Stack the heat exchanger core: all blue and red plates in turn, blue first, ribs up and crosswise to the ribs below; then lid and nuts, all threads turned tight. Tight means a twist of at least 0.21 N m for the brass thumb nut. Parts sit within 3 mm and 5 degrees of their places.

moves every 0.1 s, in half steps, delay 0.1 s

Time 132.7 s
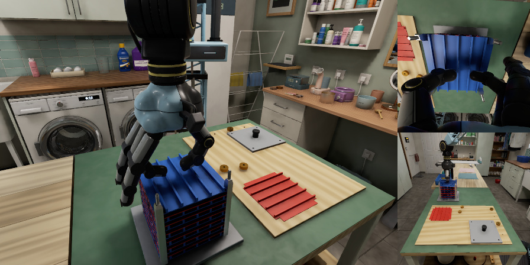C526 R488563334500600500411500455026t500473658i530596676m500523660r470595676e500428430

R578434526502458501500i500515489r500516488e531454538
R604464535502436501500i500511492r500511491e536464535
R618490539502422501500r500507494
R618504539500418500500i500504497r500504497
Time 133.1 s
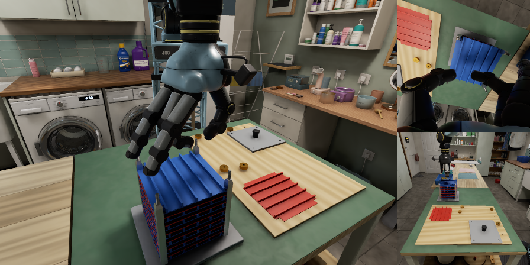C526 R504548339500600499429499430030t500472658i530621660m500525660r470620660e505418438

R616514539500418500500
R617524541500418500500
R614538538500418500500
R607554538500420500500
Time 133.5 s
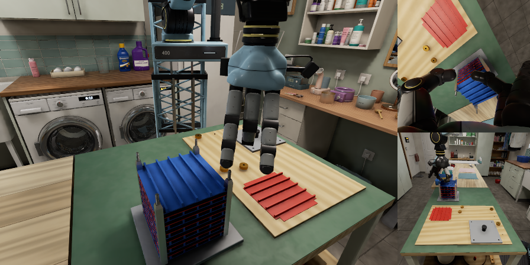C526 R530550348500600499484499401030t500472658i530624657m500525660r470625657e512416442

R595570534501426498500
R584584528500436497500
R563600523498460499500
R545608516498482499500
